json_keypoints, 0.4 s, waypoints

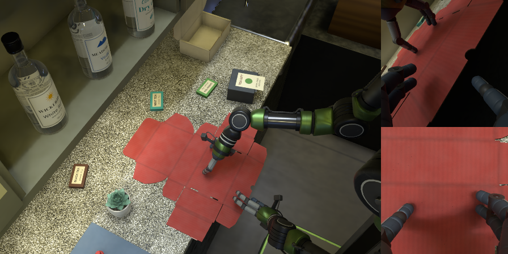R 540 -25 22, 35 0 -94, 13 -99 4, 92, tips 0 -55 145, 12 54 146, -12 54 147. L 357 51 0, 84 -39 -37, -53 -47 -70, 82, tips 0 50 146, 12 -49 147, -12 -49 147. Base. Camera 253 672 1287, 27 -51 -82, -88 -47 0
{"right": {"points": [498.2, -25.8, 134.1, 532.8, 30.4, 19.2, 546.9, -81.0, 24.0], "thumb": [0.0, -55.4, 145.4], "index": [11.5, 53.9, 146.4], "middle": [-11.5, 54.2, 147.0]}, "left": {"points": [255.4, 98.1, 44.3, 329.6, 26.9, -36.0, 383.6, 75.4, 36.1], "thumb": [0.0, 50.1, 145.5], "index": [11.5, -49.3, 146.8], "middle": [-11.5, -49.3, 146.8]}, "base": [0.0, 0.0, 0.000]}

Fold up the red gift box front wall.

{"right": {"points": [497.0, -27.3, 126.7, 530.6, 30.8, 11.3, 545.6, -85.1, 16.6], "thumb": [0.0, -58.9, 145.0], "index": [11.5, 54.2, 146.3], "middle": [-11.5, 54.7, 147.3]}, "left": {"points": [290.1, 99.0, 47.3, 363.5, 27.1, -33.1, 418.4, 77.4, 37.5], "thumb": [0.0, 50.6, 145.5], "index": [11.5, -49.7, 146.8], "middle": [-11.5, -49.7, 146.8]}, "base": [-0.1, -0.1, 0.000]}
